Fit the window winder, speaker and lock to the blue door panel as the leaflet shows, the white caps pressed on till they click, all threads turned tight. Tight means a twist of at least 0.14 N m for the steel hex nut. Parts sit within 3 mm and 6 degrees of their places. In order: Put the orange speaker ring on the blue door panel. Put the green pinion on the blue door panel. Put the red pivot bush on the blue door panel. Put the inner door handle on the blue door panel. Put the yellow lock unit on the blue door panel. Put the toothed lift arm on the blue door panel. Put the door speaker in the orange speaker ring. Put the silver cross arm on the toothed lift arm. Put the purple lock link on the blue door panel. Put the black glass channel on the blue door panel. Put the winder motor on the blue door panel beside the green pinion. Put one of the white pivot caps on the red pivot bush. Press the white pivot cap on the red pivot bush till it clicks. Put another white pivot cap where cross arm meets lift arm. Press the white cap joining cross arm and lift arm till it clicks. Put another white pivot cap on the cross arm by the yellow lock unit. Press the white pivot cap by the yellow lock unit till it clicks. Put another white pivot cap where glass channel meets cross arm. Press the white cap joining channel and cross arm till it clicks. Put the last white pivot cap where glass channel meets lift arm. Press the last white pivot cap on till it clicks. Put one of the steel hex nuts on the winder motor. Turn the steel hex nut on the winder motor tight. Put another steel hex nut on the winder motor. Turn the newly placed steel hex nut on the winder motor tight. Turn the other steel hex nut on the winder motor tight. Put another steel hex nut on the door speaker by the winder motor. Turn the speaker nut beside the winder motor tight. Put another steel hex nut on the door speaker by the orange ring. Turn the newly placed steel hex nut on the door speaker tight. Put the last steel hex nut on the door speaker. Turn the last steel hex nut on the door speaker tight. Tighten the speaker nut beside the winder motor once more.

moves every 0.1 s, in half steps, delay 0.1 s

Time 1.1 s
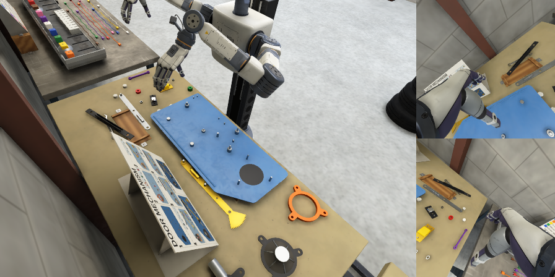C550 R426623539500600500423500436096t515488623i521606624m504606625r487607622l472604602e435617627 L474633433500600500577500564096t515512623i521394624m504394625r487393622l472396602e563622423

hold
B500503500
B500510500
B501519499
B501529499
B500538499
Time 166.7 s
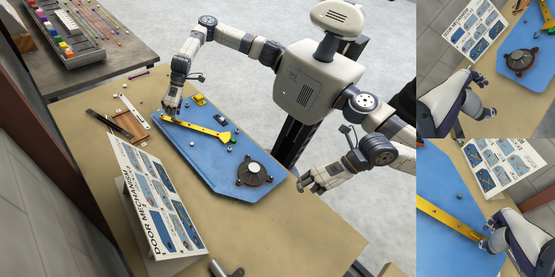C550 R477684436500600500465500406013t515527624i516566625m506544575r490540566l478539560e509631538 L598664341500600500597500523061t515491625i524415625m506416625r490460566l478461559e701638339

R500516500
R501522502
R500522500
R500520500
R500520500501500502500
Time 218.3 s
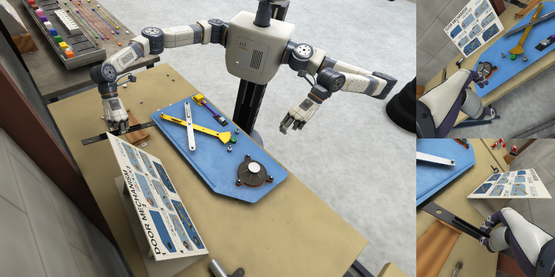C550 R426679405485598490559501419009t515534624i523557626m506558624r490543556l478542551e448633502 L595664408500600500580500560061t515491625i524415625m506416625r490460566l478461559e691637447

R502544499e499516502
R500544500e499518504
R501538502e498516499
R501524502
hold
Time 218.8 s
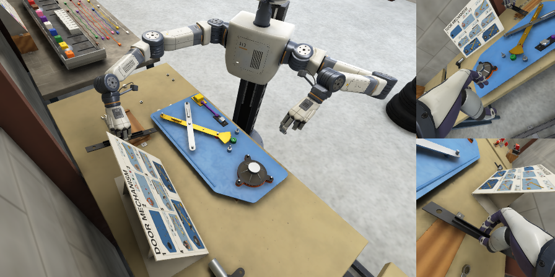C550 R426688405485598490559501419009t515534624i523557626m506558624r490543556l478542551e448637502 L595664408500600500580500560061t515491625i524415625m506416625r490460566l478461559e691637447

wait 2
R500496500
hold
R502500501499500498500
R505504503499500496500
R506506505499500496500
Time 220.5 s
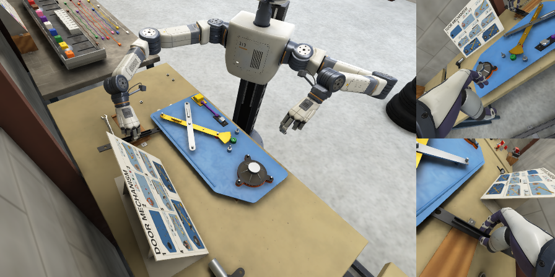C550 R434692411488599489559498419009t514534624i523557626m506558624r490543556l478542551e441638514 L595664408500600500580500560061t515491625i524415625m506416625r490460566l478461559e691637447

R522502516499502498500
R512500513499504498500
R502498508500506500500
R499498502500506500500
R497498503500508500500
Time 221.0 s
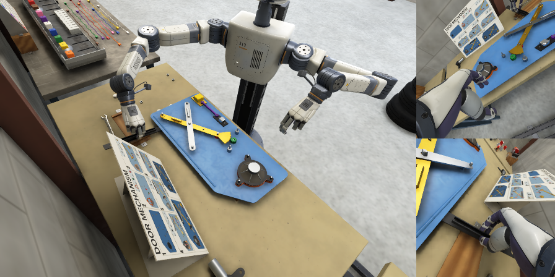C550 R438692414488599489556498417009t514534624i523557626m506558624r490543556l478542551e440637518 L595664408500600500580500560061t515491625i524415625m506416625r490460566l478461559e691637447

R497498505500508500500
R497496505500508500500
R499496502500508500500e499490502
R499496502500508500500e499486502
R499498504500506500500
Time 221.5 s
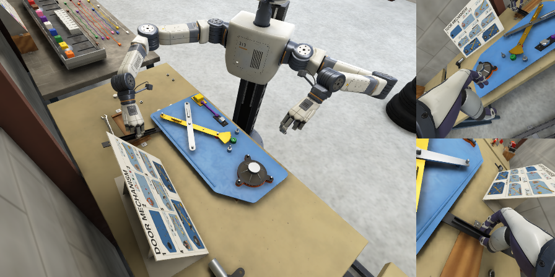C550 R437692415488599490551498414009t514534624i523557626m506558624r490543556l478542551e439636519 L595664408500600500580500560061t515491625i524415625m506416625r490460566l478461559e691638447

R499498504500506500500
R499496504500508500500
R499498504500508500500
R499498504500508500500
R499498504500508500500
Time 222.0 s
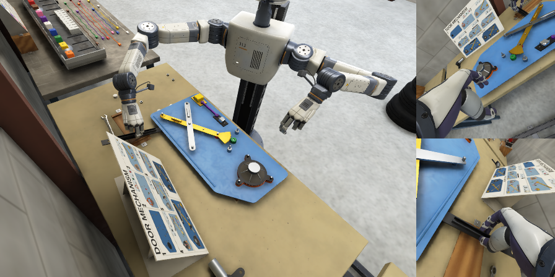C550 R437692416487599491545498411009t514534624i523557626m506558624r490543556l478542551e439634521 L595664408500600500580500560061t515491625i524415625m506416625r490460566l478461559e691638447

R499496504500508500500
R499496504501506502500
R499496504501506502500
R499498504500508500500
R499498504500508500500
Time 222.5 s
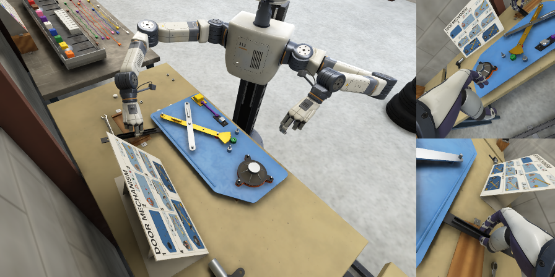C550 R436692417486599492540498408009t514534624i523557626m506558624r490543556l478542551e439633522 L595664408500600500580500560061t515491625i524415625m506416625r490460566l478461559e691638447

R499498504500508500500
R499496504500506500500
R499498504500506500500
R499496504500508500500
R502498506500508500500
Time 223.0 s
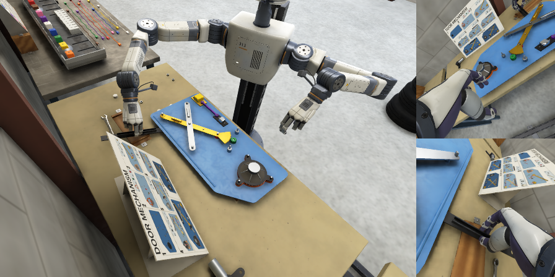C550 R436692418486599493533498406009t514534624i523557626m506558625r490543556l478542551e438632524 L595664408500600500580500560061t515491625i524415625m506416625r490460566l478461559e691638447

R502496506500508500500
R502498506500508500500
R501498504500508500500
R499498504500506500500
R499496504500506500500
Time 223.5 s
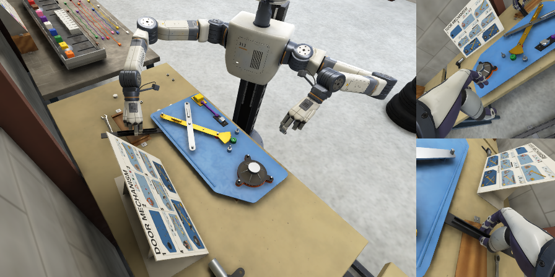C550 R436692419486599494527498404009t514534624i523557626m506558625r490543556l478542551e438631525 L595664408500600500580500560061t515491625i524415625m506416625r490460566l478461559e691638447

R501496504500508500500
R502496506500508500500
R502498506500508500500
R500498506500508500500
R501498504500508500500
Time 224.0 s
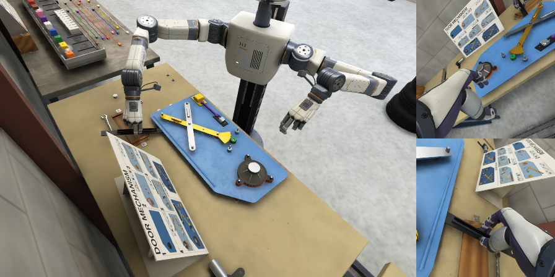C550 R436692420485599495520498402009t514534624i523557626m506558625r490543556l478542551e438630527 L595664408500600500580500560061t515491625i524415625m506416625r490460566l478461559e691638447

R501496504500506500500
R501498504500506500500
hold
hold
hold
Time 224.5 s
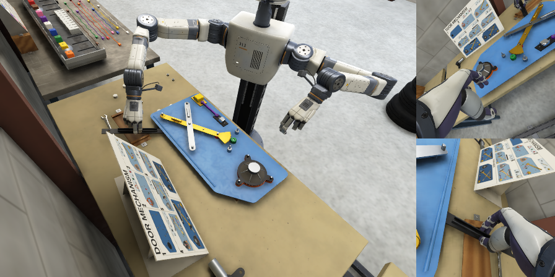C550 R436692421485599496516498401009t514534624i523557626m506558625r490543556l478542551e438630527 L595664408500600500580500560061t515491625i524415625m506416625r490460566l478461559e691638447

hold
R501496502501504502500
R501496502500506500500
R501496502500508500500
R501498502500508500500t505522491i497485493m499490495
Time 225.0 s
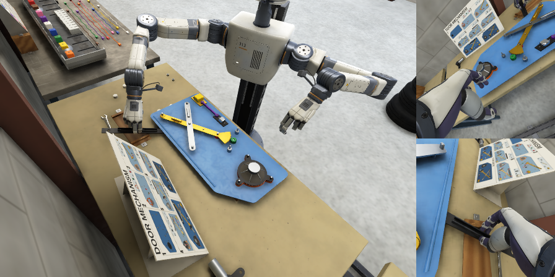C550 R436692421485599496514498401009t514534624i523557626m506558625r490543556l478542551e438629527 L595664408500600500580500560061t515491625i524415625m506416625r490460566l478461559e691638447

R501498502500508500500e501488504
R501498502500506500500
R501496502498506501500
R502496501500508500500
R501498502500508500500
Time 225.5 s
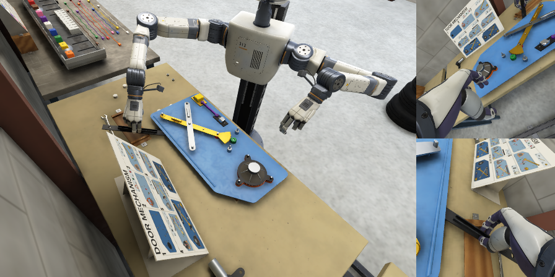C550 R436692422485599497507498400008t515534624i522557625m505558624r490543556l478542551e438627528 L595664408500600500580500560061t515491625i524415625m506416625r490460566l478461559e691638447

R501498502500508500500
R501498502500508500500
R501498504500508500500t503522492m500491496
R501498502501506502500
R501496502500506500500
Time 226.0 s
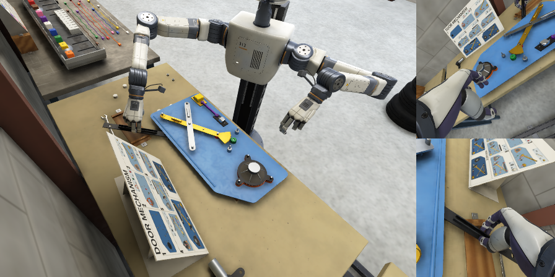C550 R436692422485599498500498400009t515534624i522557625m505557624r490543556l478542551e438627528 L595664408500600500580500560061t515491625i524415625m506416625r490460566l478461559e691638447

R502496501500508500500
R502496501500508500500
R501498502500508500500
R501498502500508500500
R501498502500508500500
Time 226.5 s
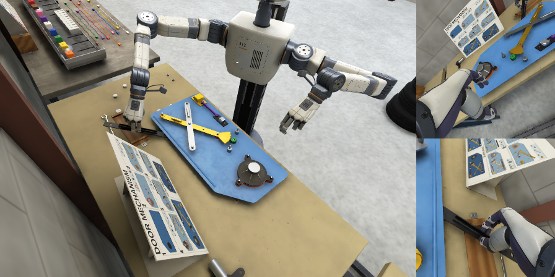C550 R436692422485599499494498400009t515534624i522557625m505557624r490543556l478542551e438626527 L595664408500600500580500560061t515491625i524415625m506416625r490460566l478461559e691638447

R502496501500506500500
R502498501500506500500
R502498501500508500500
R502498501500508500500t502523492
R502496501500508500500
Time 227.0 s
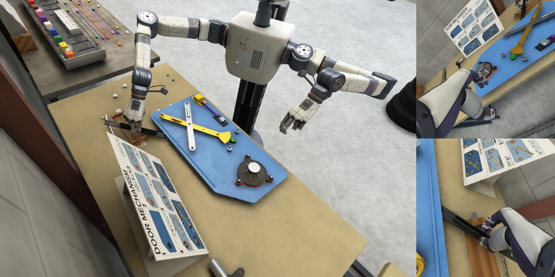C550 R436692423485599500488498401009t515534624i522557625m505557624r490543556l478542551e438626527 L595664408500600500580500560061t515491625i524415625m506416625r490460566l478461559e691638447

R503498503500508500500
R503498503501508502500
R503498503500506500500
R502496501500506500500
R502498501500508500500
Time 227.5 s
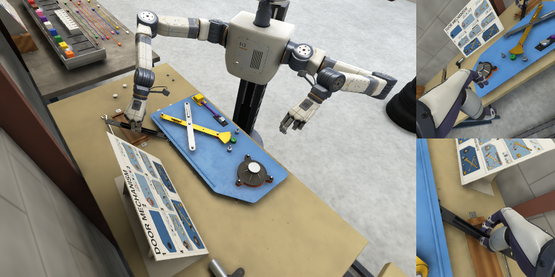C550 R437692423485599501482498402009t514534624i522557625m505558625r490543556l478542551e438625527 L595664408500600500580500560061t515491625i524415625m506416625r490460566l478461559e691638447

R502498501500508500500
R502498501500508500500
R504498501500508500500
R504498501500508500500
R504496501500506500500
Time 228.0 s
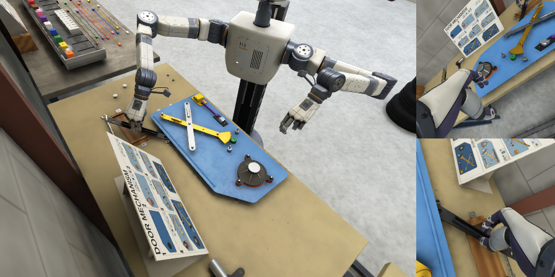C550 R437692424485599502475498403009t514534624i522557625m505558625r490543556l478542551e438625526 L595664408500600500580500560061t515491625i524415625m506416625r490460566l478461559e691638447

R504496501500506500500e503490495
R504496501500508500500
R503498503501508502500
R503498503501508502500
R502498501500506500500
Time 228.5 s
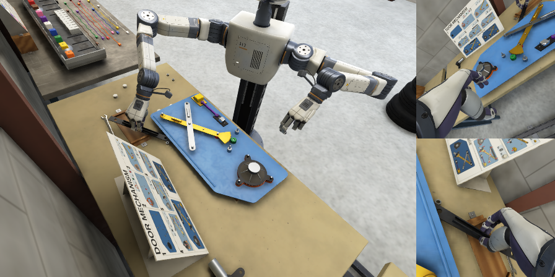C550 R438692424484599503469498405009t514534624i522557625m505558625r490543556l478542551e439624525 L595664408500600500580500560061t515491625i524415625m506416625r490460566l478461559e691637447

R504496501500506500500t503523491i499486494m500491495
R504498501500508500500
R504498501500508500500
R504498501500508500500
R504496501500508500500i497488495m499489495
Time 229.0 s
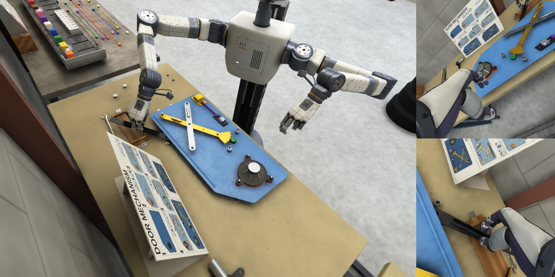C550 R439692424485599504463498407008t513534624i525556625m506559625r490543556l478542551e439624524 L595664408500600500580500560061t515491625i524415625m506416625r490460566l478461559e691637447

R505496503500508500500
R506496500500506500500
R506498500500506500500
R504498501500508500500
R504498501500508500500
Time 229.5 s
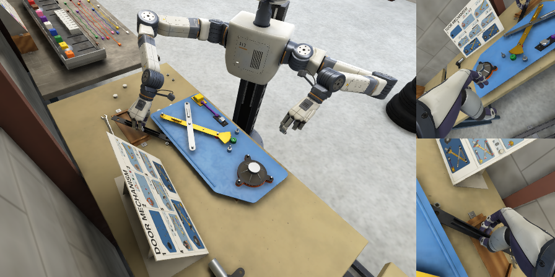C550 R440692424485599505458498409008t513534624i525556625m505558625r490543556l478542551e439624523 L595664408500600500580500560061t515491625i524415625m506416625r490460566l478461559e691637447

R504496501500506500500
hold
R502498501500502500500t505523491
hold
hold
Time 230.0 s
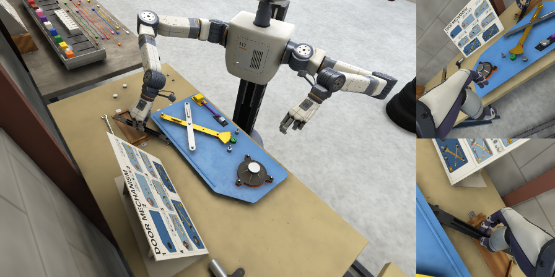C550 R441692425485599505454498411008t514534624i525556625m505558625r490543556l478542551e440624523 L595664408500600500580500560061t515491625i524415625m506416625r490460566l478461559e691637447

hold
R495494504
R489490505
R480488510
R474490512
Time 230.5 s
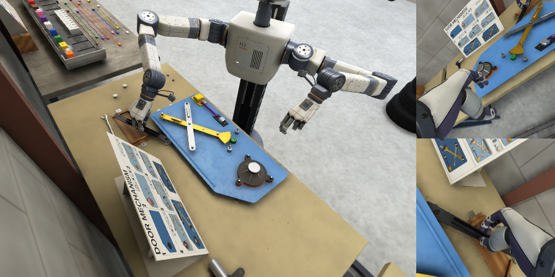C550 R439691425485599505454498411008t514534624i525556625m505558625r490543556l478542551e439624524 L595664408500600500580500560061t515491625i524415625m506416625r490460566l478461559e691637447

R471492513
R471492513
R471492515e496498520
R471490515e497494518
R478482511
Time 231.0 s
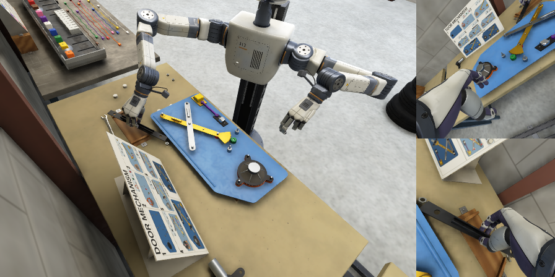C550 R431690429486599505454498411008t514534624i525556625m505558625r490543556l478542551e438624529 L595664408500600500580500560061t515491625i524415625m506416625r490460566l478461559e691637447

R487470506
R495460504
R499460502
R501472502
R500486500
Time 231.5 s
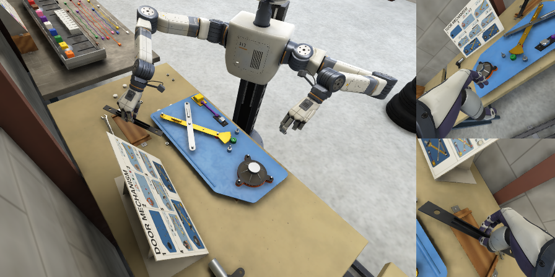C550 R430682430485599505454498411008t514534624i525556625m505558625r490543556l478542551e438621531 L595664408500600500580500560061t515491625i524415625m506416625r490460566l478461559e691637447

R500496500
hold
hold
R502482499
R502464499
